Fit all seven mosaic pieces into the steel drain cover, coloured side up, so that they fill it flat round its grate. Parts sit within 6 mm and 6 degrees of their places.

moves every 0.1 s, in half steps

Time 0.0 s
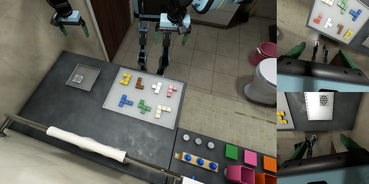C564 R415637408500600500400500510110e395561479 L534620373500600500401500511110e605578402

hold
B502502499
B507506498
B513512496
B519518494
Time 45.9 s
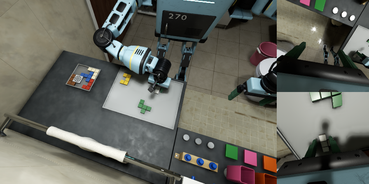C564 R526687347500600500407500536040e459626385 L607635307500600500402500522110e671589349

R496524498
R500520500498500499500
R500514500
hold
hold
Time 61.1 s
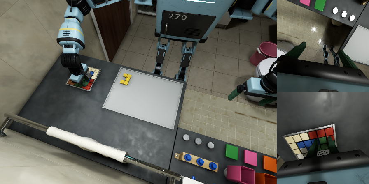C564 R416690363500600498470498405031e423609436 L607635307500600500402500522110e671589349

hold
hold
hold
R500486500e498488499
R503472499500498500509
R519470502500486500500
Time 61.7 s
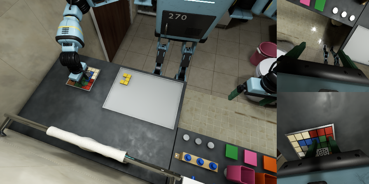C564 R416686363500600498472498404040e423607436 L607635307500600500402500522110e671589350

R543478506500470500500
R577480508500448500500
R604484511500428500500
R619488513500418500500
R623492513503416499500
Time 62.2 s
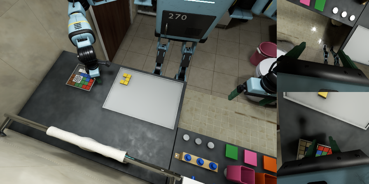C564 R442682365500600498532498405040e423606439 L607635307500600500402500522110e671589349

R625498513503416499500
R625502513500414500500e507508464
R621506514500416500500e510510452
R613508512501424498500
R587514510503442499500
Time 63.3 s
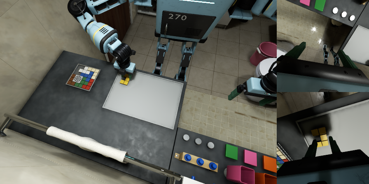C564 R480685369500600499594499467040e427612423 L607635307500600500402500522110e671589349

R503508499501502498500
R505518498
R505524498
R503522497498500499500
R501518498
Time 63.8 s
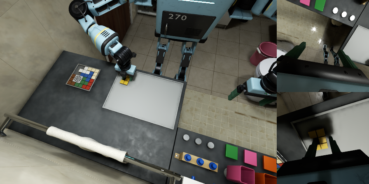C564 R481690369502600499594498466040e428614422 L607635307500600500402500522110e671589349

R500512500
hold
R500502500
hold
hold
R500500500501500498472
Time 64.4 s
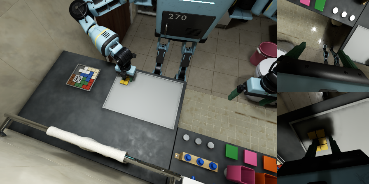C564 R481691369502600499594498466040e428614422 L607635307500600500402500522110e671589349

hold
hold
hold
hold
hold
R500480500
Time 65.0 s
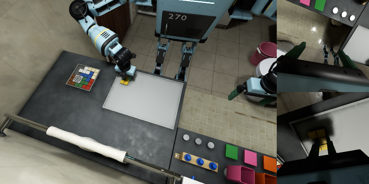C564 R481691369502600500594498466024e428614422 L607635307500600500402500522110e671589349

R497464501500502500500
R486468503499514502500
R473480508500530500500
R451486511500552500500
R434488515500570500500
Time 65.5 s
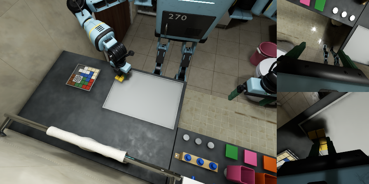C564 R475684370502600499583498445024e425611428 L607635307500600500402500522110e671589349

R425492517500578500500
R422492518500582500500
R422494518500584500500e490472552
R422496518500584500500
R422496518500584500500
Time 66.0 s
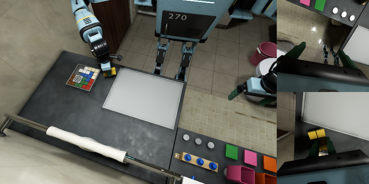C564 R451682376501600498512498401024e422605444 L607635307500600500402500522110e671589350

R419498519500584500500
R420496517500582500500
R421498520500582500500
R422500518500584500500
R422500518500584500500
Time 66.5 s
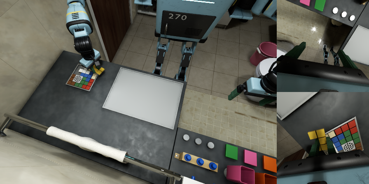C564 R429682381500600498436498423024e422601454 L607635307500600500402500522110e671589349

R421502520500584500500
R423504521501584498500
R422504518501582498500
R423504516502582501500
R424508519502582501500
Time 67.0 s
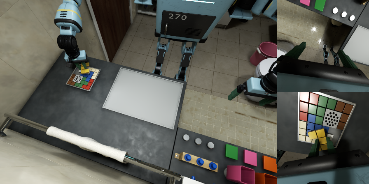C564 R408683386500600499400500493024e422600457 L607635307500600500402500522110e671589349

R431510518500574500500
R446510513500556500500
R466510509500538500500
R483512504500520500500
R496512500
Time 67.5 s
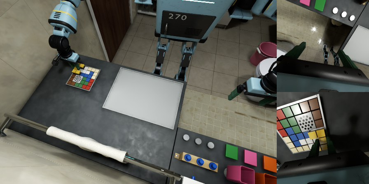C564 R397686389500600499405500532024e422601456 L607635307500600500402500522110e671589349

hold
hold
hold
R500500500
R498504499501498503500
R497506501
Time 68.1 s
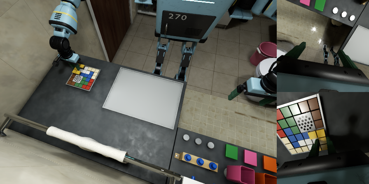C564 R397687389499600500405499531024e422601455 L607635307500600500402500522110e671589349

R500504500
R500506500
R500508500
R500508500
R500506500
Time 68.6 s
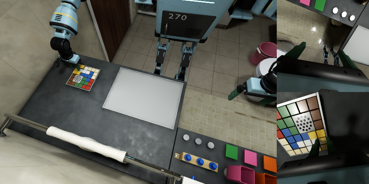C564 R397690389499600500405499531024e422602455 L607635307500600500402500522110e671589349

R500504500
R500504500
hold
hold
R500500500500500500510
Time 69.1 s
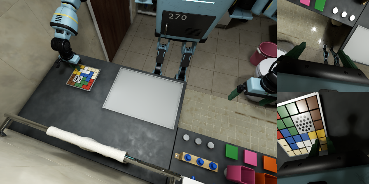C564 R397690389499600500405499531026e422602454 L607635307500600500402500522110e671589349

R500500500500500500507
hold
hold
hold
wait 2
R500484500
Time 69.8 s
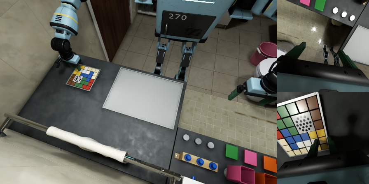C564 R397690389499600500405499531031e422602454 L607635307500600500402500522110e671589349

R503468499500500500513
R514464493
R532470488500500500521
R554468476
R575462468500500500512
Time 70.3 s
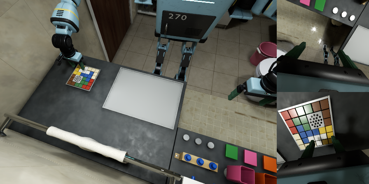C564 R406680385499600499405499531063e422600457 L607635307500600500402500522110e671589349

R586462463
R589464462501500498512
R591468461
R589472461e497502466
R586476463500500500500
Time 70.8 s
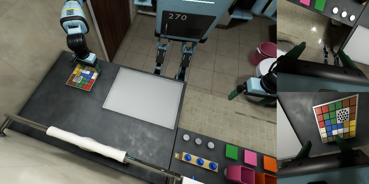C564 R430671375499600500405499531080e422601451 L607635307500600500402500522110e671589349

R581478465
R563490475
R540498483
R521502492
hold
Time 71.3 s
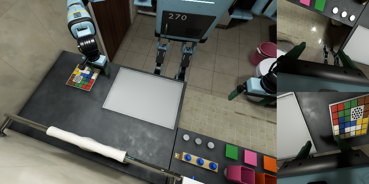C564 R443669370499600500405499531080e422602443 L607635307500600500402500522110e671589349

hold
hold
hold
hold
hold
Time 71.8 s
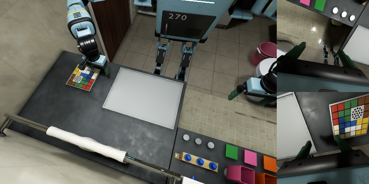C564 R443669370499600500405499531080e422602443 L607635307500600500402500522110e671589349

hold
hold
hold
hold
hold
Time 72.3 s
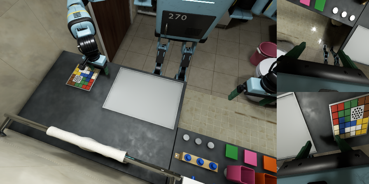C564 R443669370499600500405499531080e422602443 L607635307500600500402500522110e671589349

done
